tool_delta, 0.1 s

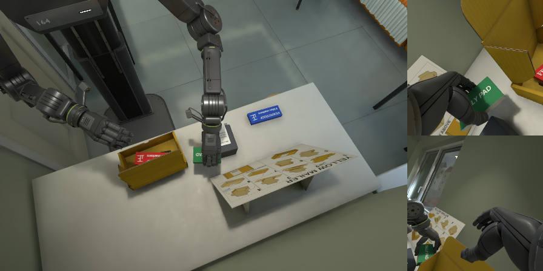R -218 637 274, 72 69 -9, 53 -63 -57, 52, tips 13 7 105, 18 72 105, 4 72 105, -10 72 102, -24 74 92. L 13 843 279, 0 100 -4, 5 4 100, 54, tips 12 -9 105, 17 -77 107, 3 -74 106, -10 -75 102, -23 -82 89. Base. Camera 1740, 0 92 39, 100 0 0

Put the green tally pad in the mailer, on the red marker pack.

R502499499500500500500t500500500i500501500m500500500r500500500 L514567495500500495485t499482498i500503501m501511499r500503500l500499500 B500500500
